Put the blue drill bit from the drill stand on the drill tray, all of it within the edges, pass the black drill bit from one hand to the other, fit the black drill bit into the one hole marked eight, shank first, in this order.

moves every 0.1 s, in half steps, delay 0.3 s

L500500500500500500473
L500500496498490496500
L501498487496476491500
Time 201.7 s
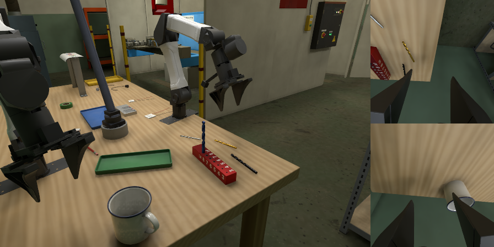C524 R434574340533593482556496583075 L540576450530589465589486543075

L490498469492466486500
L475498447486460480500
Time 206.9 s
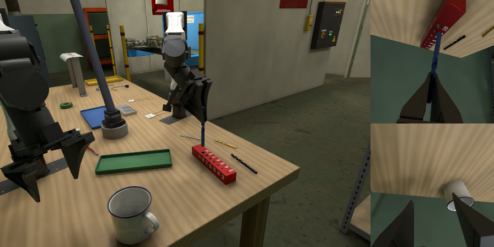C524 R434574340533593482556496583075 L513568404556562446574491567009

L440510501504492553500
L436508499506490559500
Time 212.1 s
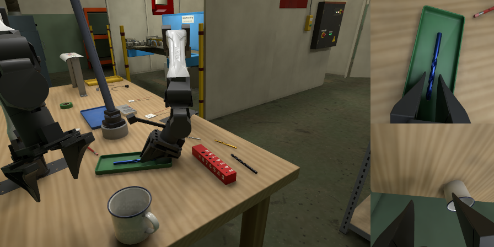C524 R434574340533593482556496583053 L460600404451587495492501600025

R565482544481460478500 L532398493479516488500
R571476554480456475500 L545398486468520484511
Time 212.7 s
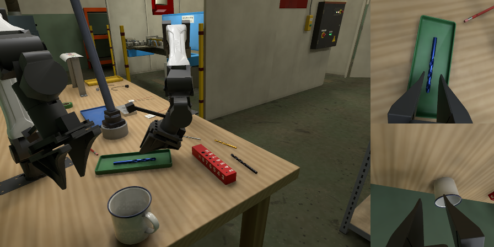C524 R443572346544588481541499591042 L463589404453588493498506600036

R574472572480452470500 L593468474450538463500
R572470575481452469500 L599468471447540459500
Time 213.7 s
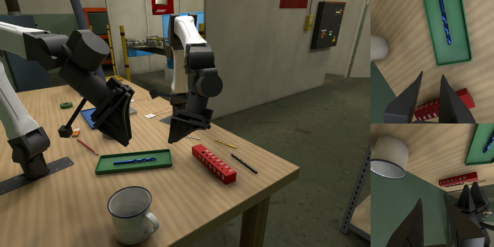C524 R465564374573568499489512599042 L491583398477592468540538583036

R512494532 L613492488472536443500
L615492487475536442500
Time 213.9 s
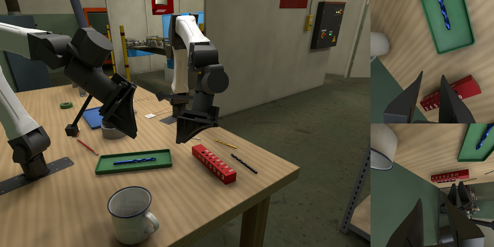C524 R468562379576565505481515597042 L497583397484592464550539577036

L619490489477534439500
L622486488478532437500
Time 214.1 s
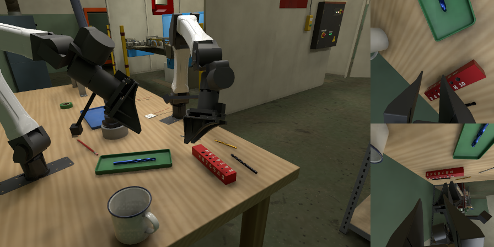C524 R469562382577563508477516596042 L504583397491591460559538571036

L623484489481532436500
L623484489484530436500
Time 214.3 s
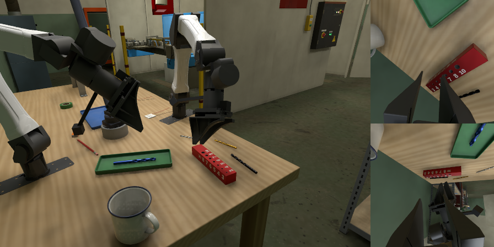C524 R469562383578563509476517596042 L510584396497590456568534565036

R500498509498494496500 L620496492489528439500
L614510498494526441500
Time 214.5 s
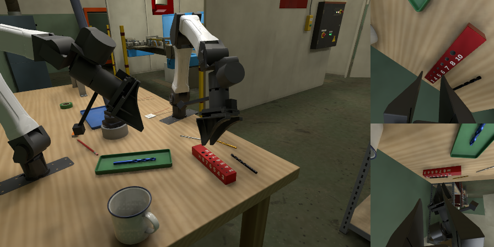C524 R469562383578562509476517596042 L517585395505588453576527559036

L603522505499522449500
L589528509504518456500
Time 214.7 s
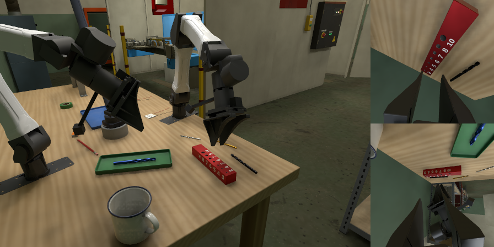C524 R469562383578562509476517596042 L525585395512586450582519553036

L573526509505512466500
L555524508505508475500
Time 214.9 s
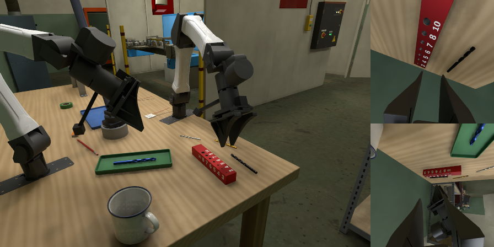C524 R469562383578562509476517595042 L532586395519583448587510549036

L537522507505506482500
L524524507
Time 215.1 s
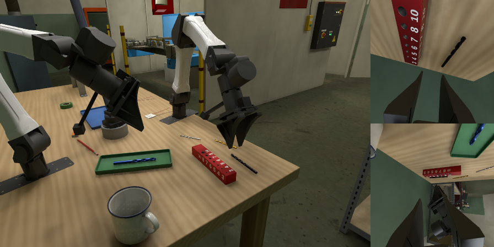C524 R469562383578562509476517595042 L537587396525582448589502545036

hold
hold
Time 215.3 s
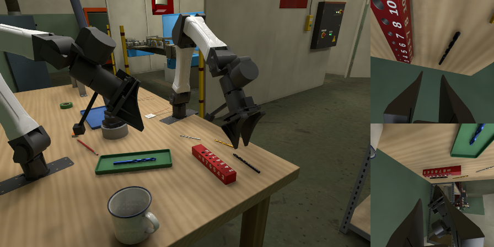C524 R469562383578562509476517595042 L540587396528580447590497544036

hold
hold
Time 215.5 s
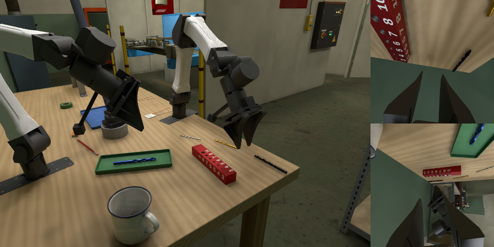C524 R469562383578562509476517595042 L541587396529580447590495543036

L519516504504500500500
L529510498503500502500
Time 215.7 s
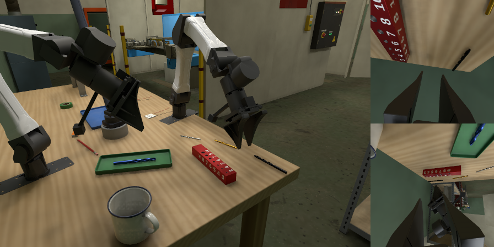C524 R469562383578562509476517595042 L541587395530579447590494542036

L556512495504494505500
L581514491502490504500
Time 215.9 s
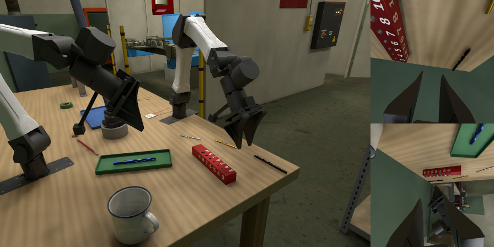C524 R469562383578562509476517595042 L541587395530579447591494542036

L601514484501486503500
L608522483499484502500
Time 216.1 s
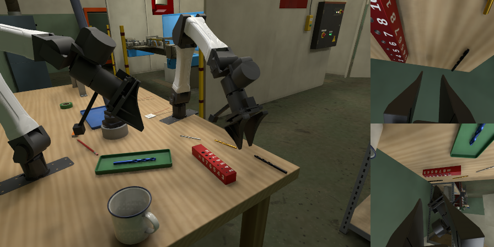C524 R469562383578562509476517595042 L543588396530580448590494543036

L601532472497486501500
L589538461496490500500
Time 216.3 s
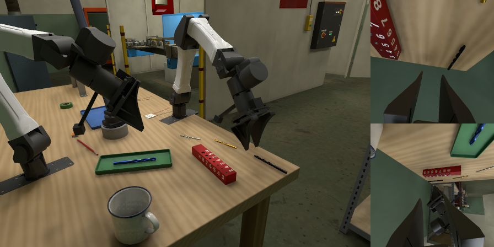C524 R469562383578562509476517595042 L550587394532579448588495547036

L567548451496494500500
L547552446494498499500
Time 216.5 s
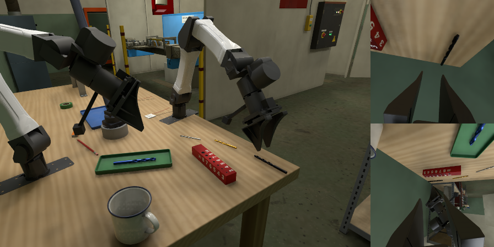C524 R469562383578562509476517595042 L558588393535579449586495551036

L533552450
L523550460
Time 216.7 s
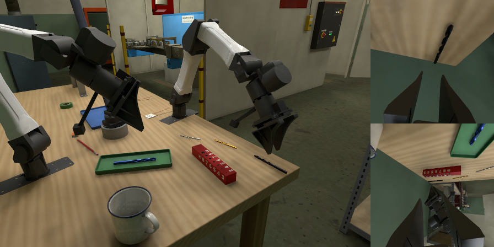C524 R469562383578562509476517595042 L564591391536579450585495553036

L510556478499502502500
L499560493502502504500
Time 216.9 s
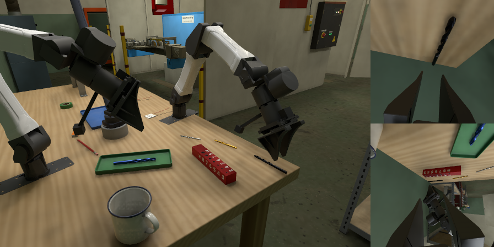C524 R469562383578562509476517595042 L566595388536579450584495553036

L496554500504502505500
L495546502
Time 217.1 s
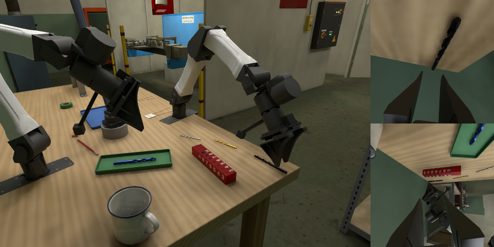C524 R469562383578562509476517595042 L567599387536579450584495553036

L494542503
hold
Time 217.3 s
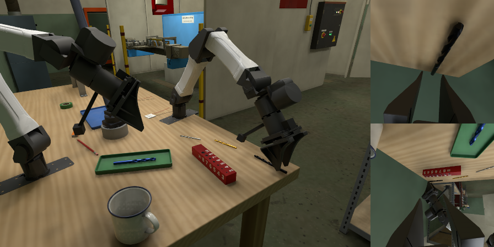C524 R469562383578562509476517595042 L567601386536579451584495553036

hold
hold
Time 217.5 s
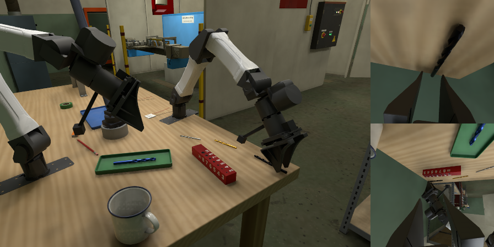C524 R469562383578562509475517595042 L567602386536579451584495553036

L494536503
L493540501502504505490
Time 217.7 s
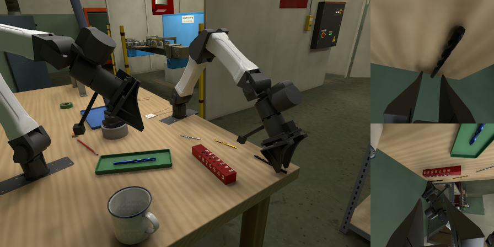C524 R469562383578562509475517595042 L567602386536579451585495553036

hold
L492542502
hold
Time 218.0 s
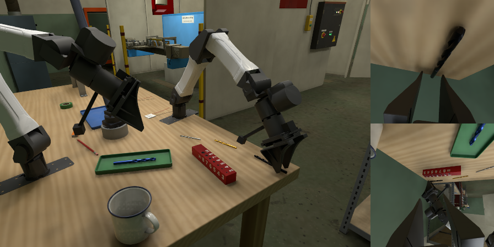C524 R469562383578562509475517595042 L567602386536579450585495553036

L491540504504502505474
hold
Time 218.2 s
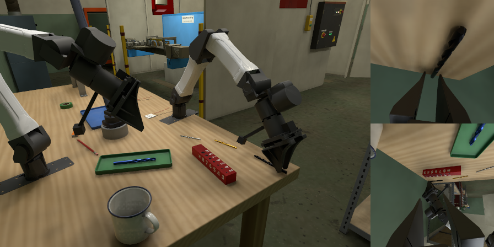C524 R469562383578562509475517595042 L567602386536579450585495553026

hold
hold
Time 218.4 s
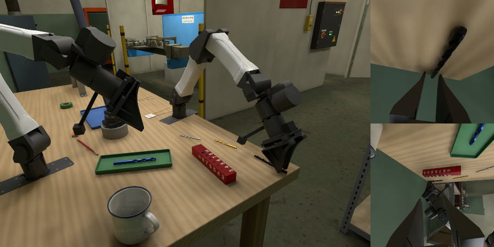C524 R469562383578562509475517595042 L567602386536579450585495553015

L490518506
L488476509503502506500
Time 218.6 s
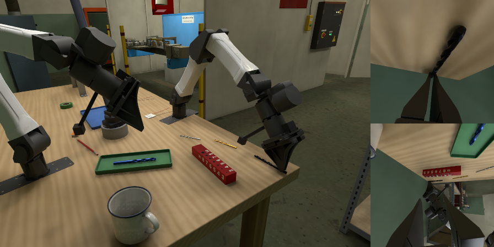C524 R469562383578562509475517595042 L567602386536579450585495553007

L489440507502502505500
L491412504498504503500
L496390495496504500500
L502380485489502496500
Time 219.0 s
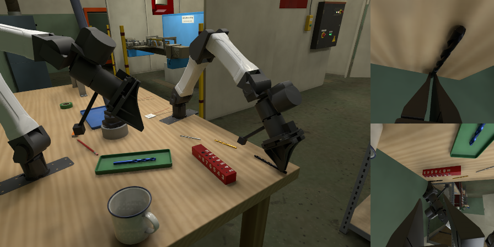C524 R469562383578562509475517595042 L567602386536579451585495553007

L505384482486502492500
hold
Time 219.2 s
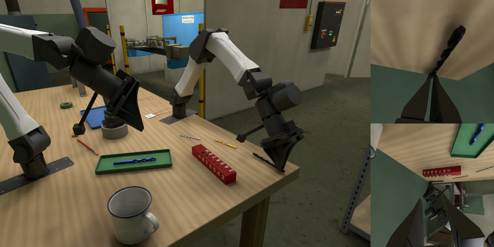C524 R469562383578562509475517595042 L566600387534581452585495553007

hold
L497456498494502499500
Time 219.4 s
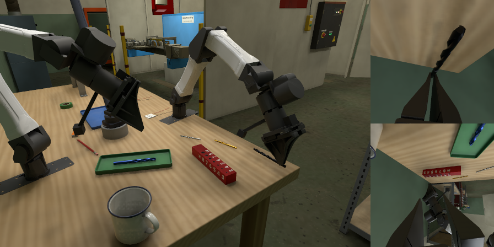C524 R469562383578562509475517595042 L567593386535580451585495553007

hold
L498462496
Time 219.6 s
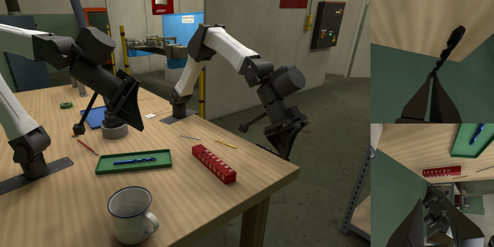C524 R469562383578562509475517595042 L567590385536578449585495553007

L489468499493498505500
L474482506493492517500
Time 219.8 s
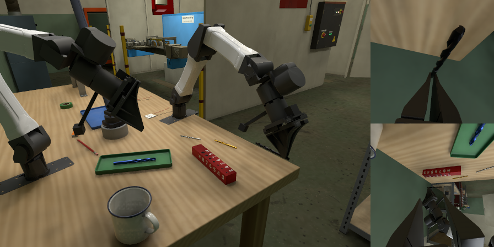C524 R469562383578562509475517595042 L567590386536579450585495553007

L457488510490486529500
L444488514488480537500
L432486519488476546500
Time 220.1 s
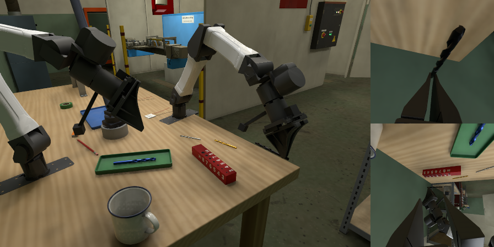C524 R469562383578562509475517595042 L567590386535579450585496553007

L423482523488474550500
L420474524487470552500
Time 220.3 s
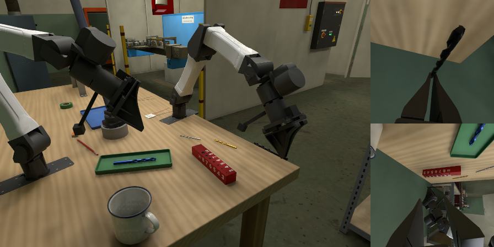C524 R469562383578562509475517595042 L565591386533580450583500555007

L418468523487468555500
L419466525487466555500
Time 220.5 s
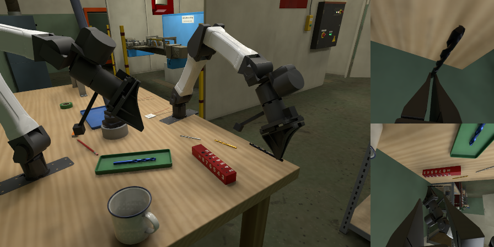C524 R469562383578562509475517595042 L561592387528582450580508559007

L419466525489466556500
L421468526491464557500
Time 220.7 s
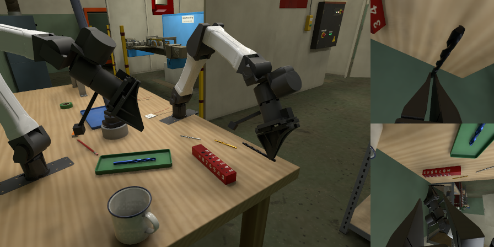C524 R469562383578562509475517595042 L556592388522584450576518563007

L421470526494464559500
L422468525495464557500
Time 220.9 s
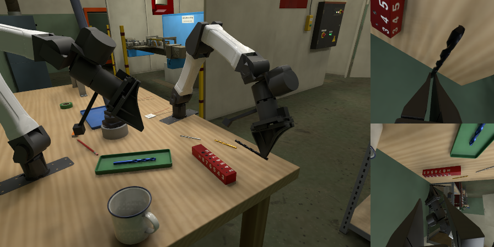C524 R469562383578562509475517595042 L551591389516585449569527567007

L423468526497464558500
L423466526499464559500
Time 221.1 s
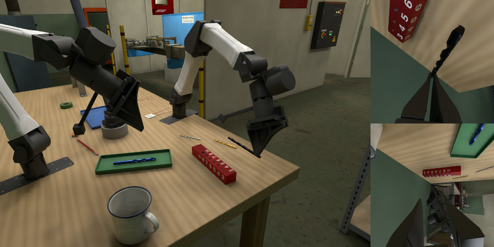C524 R469562383578562509475517595042 L546591391510586449560535572007

L425464527500462557500
L425462527501462558500
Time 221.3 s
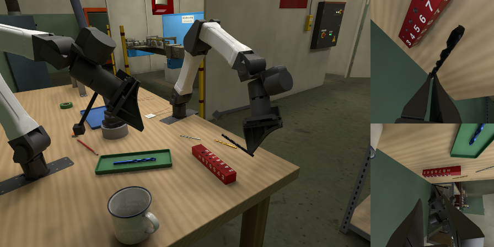C524 R469562383578562509475517595042 L542591392504586450551542575007

L425460527502462557500
L423460526504464558500
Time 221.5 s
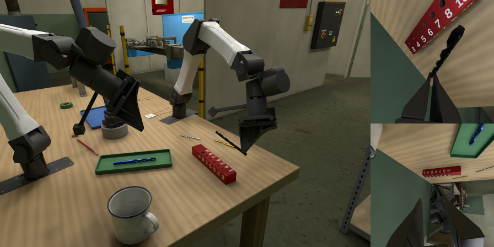C524 R469562383578562509475517595042 L537590394497587450540547579007

L423460523505464556500
L424460521507464557500
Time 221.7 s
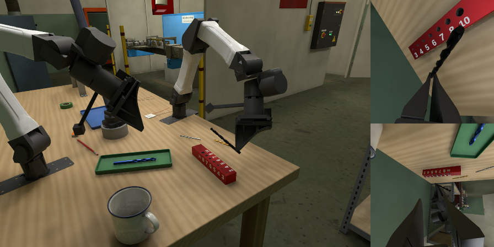C524 R469562383578562509475517595042 L533589396491587451528550582007

L422460520510464556500
L424460521511464557500
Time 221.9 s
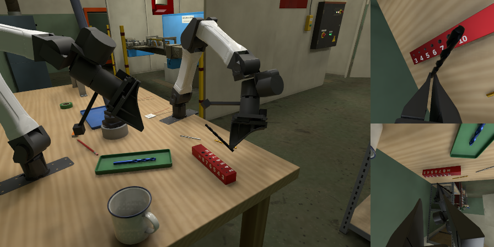C524 R469562383578562509475517595042 L528588397485586451516551585007

L426460520512464555500
L428460521512466555500
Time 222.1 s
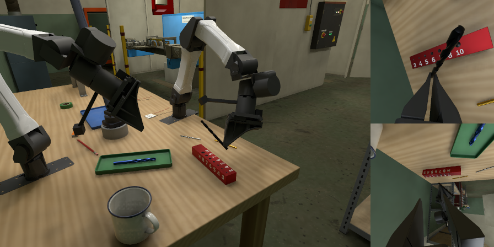C524 R469562383578562509475517595042 L524587399479585452504550587007

L428462521515466555500
R509494508502502497500 L431462521515466555500
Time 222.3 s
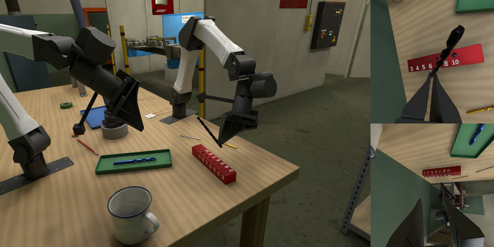C524 R469562383578562509475517595042 L520586400473584453492547588007

R522488510509514496500 L431460521517466555500
R539486524518522496500 L433460522519466556500
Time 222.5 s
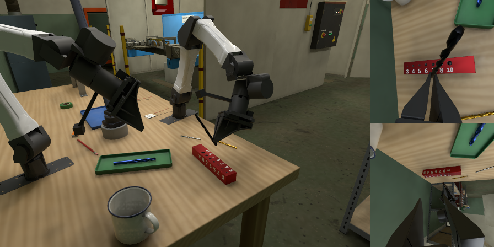C524 R469562383578562509475517595042 L516585402468583453480542588007

R558484544526528499500 L434460520520466555500
R578484569530528501500 L436462519521468553500
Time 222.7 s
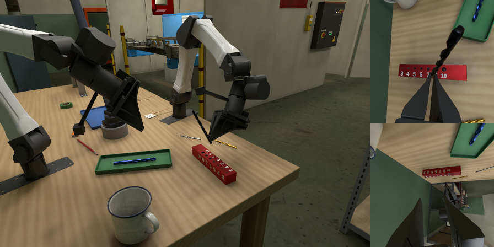C524 R469562383578562509475517595042 L512585403463581454470536588007

R592480593532524500500 L437464522521470553500
R591482607531520499500 L440466521521474549500
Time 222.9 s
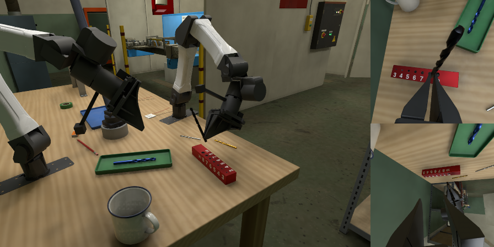C524 R470562385577563509478514597042 L509584405458579455460528587007

R584488607528516500500 L446468522519476543500
R571490593523514499500 L452472519514482536500
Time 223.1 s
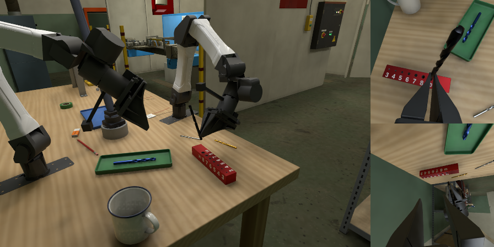C524 R475562390576564509482507598042 L505582406453576456451519585007

R555492573517512498500 L459474516509486528500
R541490549513510498500 L468476512506492522500
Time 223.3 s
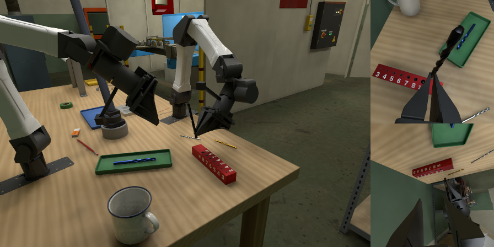C524 R481562398576564512484501599042 L502582408448574456445510583007

hold
hold
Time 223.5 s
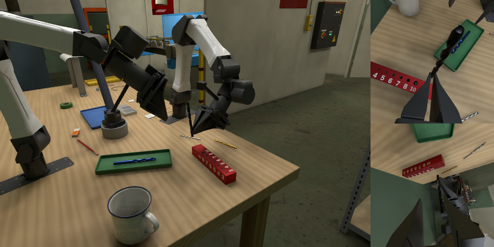C524 R485563406575565514485496599042 L500581409445572457441503580007

hold
R518486505
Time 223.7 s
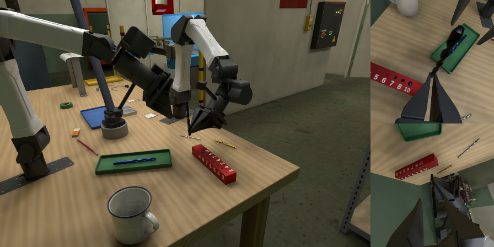C524 R487563409575565515486493599042 L498581410444571457439499579007

R524486507504502493492
R536484506508502491500
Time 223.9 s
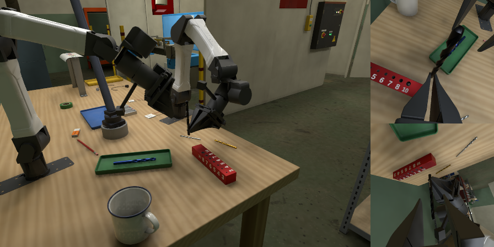C524 R487563410575565515487492599042 L498581410443570458438498579007

R549486507511500488500
R565494507514502487500
